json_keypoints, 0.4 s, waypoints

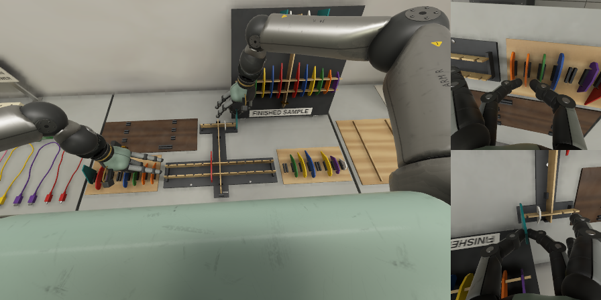R 573 -78 121, -1 14 -99, 0 99 14, 0, tips 0 -8 144, 23 79 144, 0 7 146, -23 81 144. L 357 321 76, 1 -14 -99, 0 99 -14, 12, tips 0 16 144, 23 -103 129, 0 -14 146, -23 -103 129. Base. Camera 118 -2 684, 44 -3 -90, -6 -100 0
{"right": {"points": [573.7, -94.5, 239.5, 572.6, -87.5, 119.3, 572.6, -67.7, 122.1], "thumb": [0.0, -8.4, 143.7], "index": [23.0, 79.1, 144.3], "middle": [0.0, 6.6, 145.9], "ring": [-23.0, 80.7, 143.8]}, "left": {"points": [356.4, 338.0, 195.0, 357.2, 336.4, 74.0, 357.1, 305.1, 78.5], "thumb": [0.0, 15.5, 144.4], "index": [23.0, -102.7, 129.2], "middle": [0.0, -13.8, 146.5], "ring": [-23.0, -102.6, 129.1]}, "base": [0.0, 0.0, 0.000]}

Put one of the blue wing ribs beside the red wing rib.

{"right": {"points": [588.1, -80.0, 234.4, 587.7, -73.0, 114.2, 587.8, -53.2, 117.0], "thumb": [0.0, 10.9, 133.3], "index": [23.0, 77.3, 145.5], "middle": [0.0, -22.5, 126.7], "ring": [-23.0, 78.7, 144.5]}, "left": {"points": [356.2, 399.1, 178.2, 357.0, 398.3, 57.2, 356.9, 366.5, 61.6], "thumb": [0.0, 15.8, 144.3], "index": [23.0, -102.9, 129.1], "middle": [0.0, -13.4, 146.6], "ring": [-23.0, -102.1, 129.7]}}
